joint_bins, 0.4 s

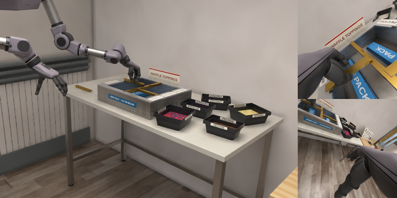R joints -38 54 127 -153 42 -157, 270 -281 1014, 0 0 -100, 97 25 0, 96, tips 15 -12 123, 26 105 124, 5 106 125, -16 106 122, -40 102 103. L joints 15 -1 66 -30 -54 60, 558 325 926, 7 -6 -100, -69 -73 0, 14, tips 15 -33 124, 22 -62 125, 5 -62 125, -12 -60 121, -30 -58 109. Torso joints 670. Base. Camera 798 -1531 1427, -7 95 -31, 100 9 4

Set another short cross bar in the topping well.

128 128 128 128 128 128 255 128 128 128 128 128 128 128 128 128 128 128 128 128 128 128 128 127 119 120 135 139 0 128 128 128 128 128 128 128 128 128 128 128 128 128 128 128 128 128 128 128
